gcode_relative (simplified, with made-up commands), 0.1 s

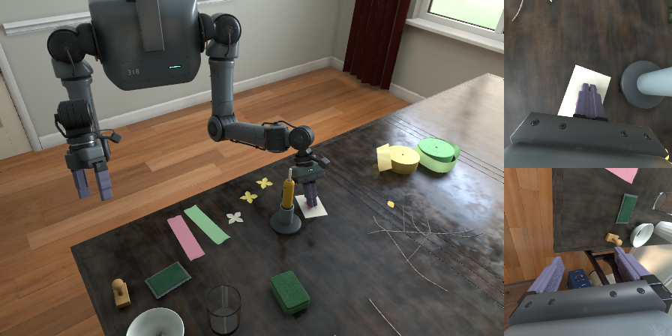R 468 -239 174, 46 0 -89, 73 58 37, 94. L 540 374 20, 50 2 -87, 4 -100 0, 2. Base. Camera 1293 -119 828, -74 28 -61, 35 94 1

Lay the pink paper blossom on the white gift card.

T2 G91 G1 X0.4 Y-0.4 Z-0.3 A0.0 B0.0 C0.0 S12.6
